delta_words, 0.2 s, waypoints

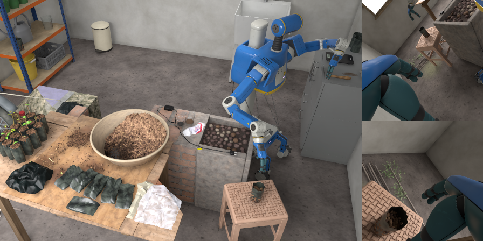R 471 1386 1296, 0 100 0, 7 0 -100, 94, tips 15 -8 124, 21 102 125, 4 101 126. L 1079 1201 2012, 0 100 0, 51 0 86, 96, tips 15 12 123, 21 -106 124, 4 -106 125. Base. Camera 2137, 0 63 77, 100 0 0

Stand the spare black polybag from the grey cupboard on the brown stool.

done
